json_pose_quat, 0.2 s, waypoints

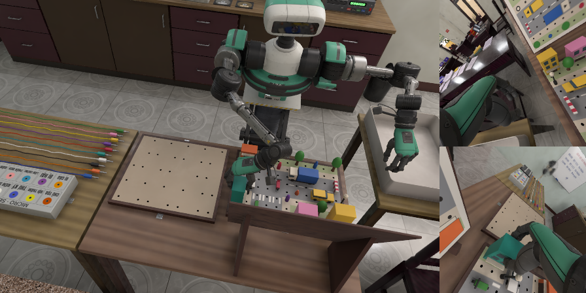R 608 -93 944, 0 -1 -100, 0 -100 1, 38, tips 15 21 124, 23 73 126, 6 73 125, -10 42 56, -22 42 51. L 458 418 1024, 0 0 -100, -99 -17 0, 25, tips 15 -27 124, 24 -67 125, 7 -67 125, -10 -40 66, -22 -39 60. Base. Camera 1218 -101 1790, -68 -8 -73, -17 98 5
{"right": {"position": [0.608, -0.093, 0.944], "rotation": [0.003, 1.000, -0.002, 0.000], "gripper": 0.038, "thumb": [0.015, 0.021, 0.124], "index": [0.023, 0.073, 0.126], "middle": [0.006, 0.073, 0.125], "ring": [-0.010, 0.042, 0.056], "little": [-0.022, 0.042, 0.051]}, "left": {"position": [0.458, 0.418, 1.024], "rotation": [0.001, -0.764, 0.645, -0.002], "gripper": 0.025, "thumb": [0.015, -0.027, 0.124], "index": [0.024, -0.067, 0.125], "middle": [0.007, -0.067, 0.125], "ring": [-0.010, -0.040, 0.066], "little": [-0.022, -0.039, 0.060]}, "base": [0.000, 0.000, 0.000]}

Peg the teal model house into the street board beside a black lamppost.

{"right": {"position": [0.608, -0.093, 0.945], "gripper": 0.023, "thumb": [0.016, 0.042, 0.119], "index": [0.022, 0.062, 0.123], "middle": [0.006, 0.062, 0.122], "ring": [-0.011, 0.042, 0.057], "little": [-0.021, 0.042, 0.051]}, "left": {"position": [0.458, 0.417, 1.024], "gripper": 0.026, "thumb": [0.015, -0.026, 0.124], "index": [0.023, -0.066, 0.125], "little": [-0.021, -0.039, 0.059]}}
